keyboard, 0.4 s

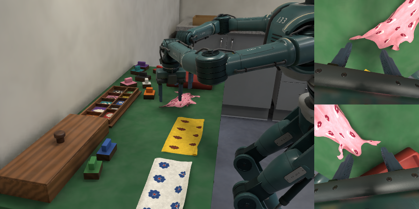R 118 447 1269, 0 100 0, -76 0 64, 66. L 54 445 1097, 1 100 4, 99 -1 11, 66. Base. Camera 490, 0 40 92, 100 0 0

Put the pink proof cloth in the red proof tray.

R> d23 r9 s11 e16 x8 L> d21 r10 s3 i4 e7 x9
